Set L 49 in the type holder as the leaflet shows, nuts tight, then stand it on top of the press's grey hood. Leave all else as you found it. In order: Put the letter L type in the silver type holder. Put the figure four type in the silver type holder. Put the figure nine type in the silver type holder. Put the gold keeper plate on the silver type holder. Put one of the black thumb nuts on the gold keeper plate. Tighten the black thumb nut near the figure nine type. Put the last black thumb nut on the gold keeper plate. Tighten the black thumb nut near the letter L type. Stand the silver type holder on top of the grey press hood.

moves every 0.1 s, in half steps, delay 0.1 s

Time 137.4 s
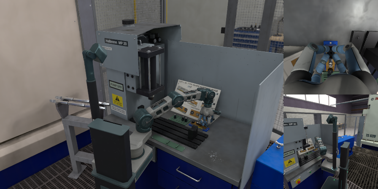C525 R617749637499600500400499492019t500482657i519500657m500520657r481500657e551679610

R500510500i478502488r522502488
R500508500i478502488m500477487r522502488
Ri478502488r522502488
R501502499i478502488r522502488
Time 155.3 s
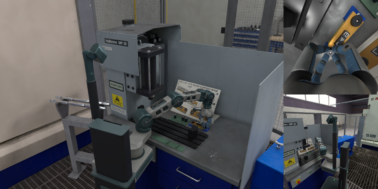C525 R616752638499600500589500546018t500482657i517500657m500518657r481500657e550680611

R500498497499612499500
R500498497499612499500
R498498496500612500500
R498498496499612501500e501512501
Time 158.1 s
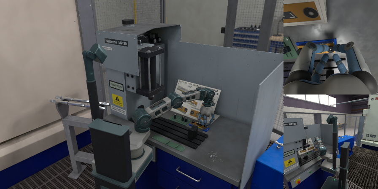C525 R616748637500600500518500402027t500477657i523500657m500523657r477500657e549681611

R500500500501386501500
R501500499500386500500
R500500500500386500500
R499498501500386500500
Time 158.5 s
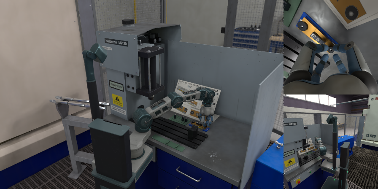C525 R616748637500600500586500449028t500476657i523500657m500523657r477500657e549680611

R499500501501386501500e500496497
R500500500501388501500
R500500500500388500500
R500500500500386500500
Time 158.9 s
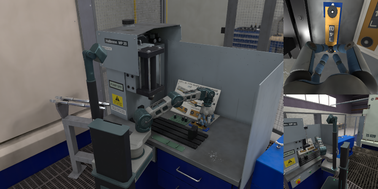C525 R616748637499600500595501531028t500476657i523500657m500523657r477500657e550678610

R499500501500386500500e501494501
R500500500500386500500
R499500499500386500500
R499498499500388500500e500494500
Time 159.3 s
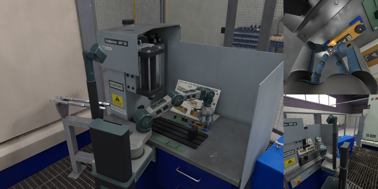C525 R616748637500600500539500592028t500476657i523500657m500523657r477500657e550676610

R500498500500388500500
R500500500500386500500
R500500500501386501500e504494496
R500500500501386501500
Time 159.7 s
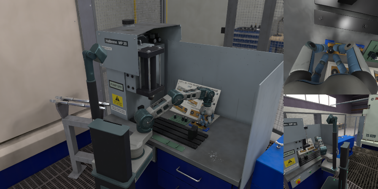C525 R616748637499600500457500590028t500476657i523500657m500523657r477500657e550675609

R500500500500386500500
R500500500500386500500
R500498500500388500500e500494500
R500502500501392499500
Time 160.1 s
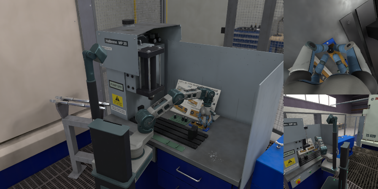C525 R616748637499600499404499528028t500476657i523500657m500523657r477500657e551673609

R499512501501416499500
R500522500500446500500
R501520499500474500500
R500512500
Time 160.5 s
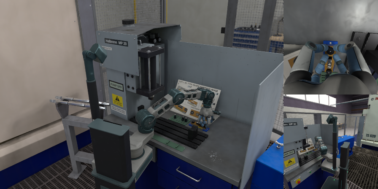C525 R616751637500600500401499483028t500476657i523500657m500523657r477500657e551673609

hold
R500502500500500500500
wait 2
R501500501500502500500t500504500i495500500m500496500r504500500
hold
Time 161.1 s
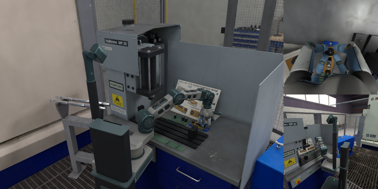C525 R616752637500600500401500483027t500477657i523500657m500523657r477500657e552673609

R501502501500502500500t500504500i495500500r504500500
R500502500500506500500t500500499i498500499m500499500r501500500
R500502500500522500500t500505498i490500495m500491496r509500496
R500502500500546500500t500510495i481500490m500482491r517500491
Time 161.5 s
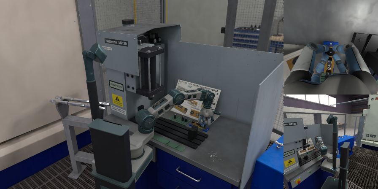C525 R616752637500600500401500487023t500479657i521500658m500521658r479500658e552674609

R500502500499576501500t500513493i475500486m500477487r522500487
R496502502499600501500t500509495i476500486r522500487e496516507
R499500501500610500500i481500489
R499500501500612500500r522501488
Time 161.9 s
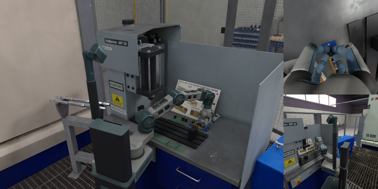C525 R616752637499600500411499545019t500483655i518500656m500521657r480500657e551676609

R500500503499612499500r522501488
R500500503499612499500i481501490r522501488
R500500503499612499500e495510506
R501500501500612500500i481501490m499478488r522501488
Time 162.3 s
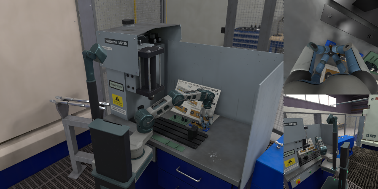C525 R616752637500600500474500596019t500483655i518500656m500521657r480500657e550677610

R501500501500612500500i481501489m499478488r522501488
R503500500500612500500i481501489m499478488r522502488
R503500500500612500500i481502489m499478488r522502488e499514501
R504500498500612500500i481502489m499478488r522502488
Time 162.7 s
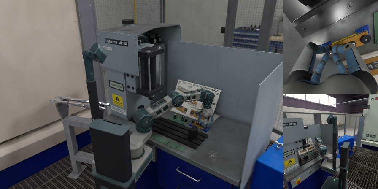C525 R616752638499600500554500584019t500483655i518500656m500521657r480500657e550679610

R503500497499612499500i481502490m499477488r522502488
R504500496497612500500i481502490m499477488r522502488
R504500496499614501500t500508496i481502489m499477487r522502487e501514499
R503500494500614500500i481502489m498477487r522503487
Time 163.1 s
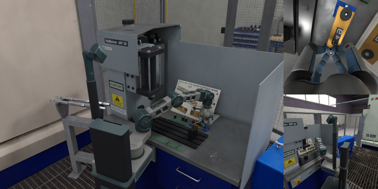C525 R616752638499600500598501518019t500483655i518500657m500520657r480500657e550681611

R503500494500612500500i481502489m498478487r522503487
R503500494500612500500i481503489m498478487r522503488e501508499
R501500493500612500500i481503489m498476486r521503488
R501500493497614500500i481503489m498477486r521503488
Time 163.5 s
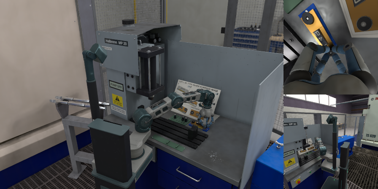C525 R616752638500600500579500439019t500483655i518500656m500520657r481500656e550682611

R501500493499614501500i480503489m498477486r521503488
R501500496500612500500i481503490m498477487r521503489e499510499
R500500494499612499500i481503490m498477487r521503489
R498500496499612499500t500508497i481503490m498477487r521503489
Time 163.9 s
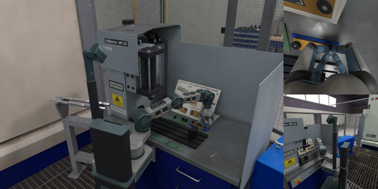C525 R617752638500600500508500400019t500482655i518500656m500520656r481500657e550683611

R500500497500612500500i481503490m498477487r521503488
R500500497500608500500i481503490m498477487r521503488e500510500
R499500499499590501500i481503490m498477487r521503488
R499500499499564501500i482503490m498477487r521503488
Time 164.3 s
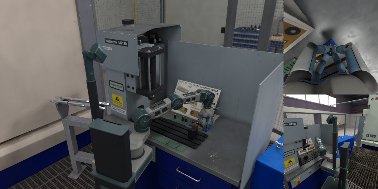C525 R616752638500600500434500425018t500482656i518500656m500519656r481500656e550685611

R500500500500534500500i481503490m498477487r521503488
Rt500506497i485503492m498480489r518503490
Rt500504499i488503495m498483491r515503493
Ri488503494m498483490r515503492
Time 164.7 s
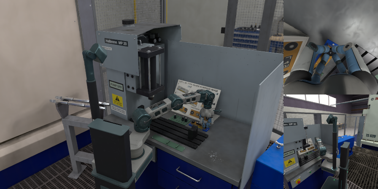C525 R616752637499600500419500441019t500482656i518500657m500519656r481500656e550685611

Rt500503499i491502496m498487494r511502495
R500500500500502500500t500501499i497501498m499495498r504501498
R500498500500500500500t500499500i501500500m500501500r499500500
R500488500500484500500t500499500i501500500m500502500r498500500
R500480500500460500500
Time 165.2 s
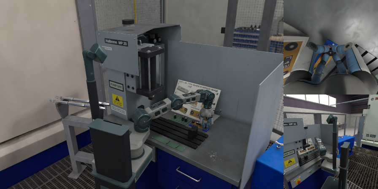C525 R616752637500600500420500440022t500480656i520500657m500521657r479500657e550684611

R499478499500428500500m500500499
R499486499500400500500t500499500i502500500
R501494499500388500500t500498500i503500500m500501500r499500500
R501498499500386500500t500497501m500502501
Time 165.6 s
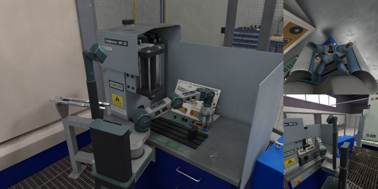C525 R616748638500600500467500406023t500480656i521500657m500521656r478500657e549682611

R500500500500386500500r498500501
R499500501500386500500
R500500500500388500500e501498501
R501498499500388500500t500499500i501500500
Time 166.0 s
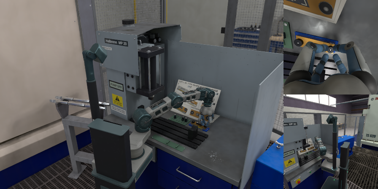C525 R616748637500600500549500413027t500477657i523500657m500523657r477500657e550681611

R500500500501386501500
R500500500501386501500
R500500500500386500500e499498501
R499500501500386500500
